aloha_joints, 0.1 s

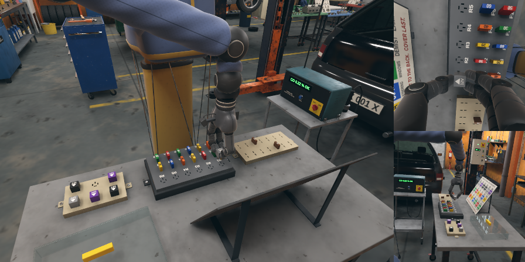R joints 96 26 -114 102 -69 2 -13, 728 -80 112, -3 0 -100, -100 3 3, 19, tips 0 -21 175, 15 21 177, -15 20 178. Torso joints 835. Base. Camera 1257 -403 620, -75 33 -57, 40 92 0
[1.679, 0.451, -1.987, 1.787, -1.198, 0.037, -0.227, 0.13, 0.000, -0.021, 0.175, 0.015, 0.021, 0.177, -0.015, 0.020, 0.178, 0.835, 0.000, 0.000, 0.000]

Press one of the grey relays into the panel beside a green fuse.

[1.660, 0.441, -1.987, 1.771, -1.184, 0.022, -0.230, 0.03, 0.000, 0.005, 0.163, 0.015, 0.000, 0.169, -0.015, -0.003, 0.169, 0.835, 0.000, 0.000, 0.000]
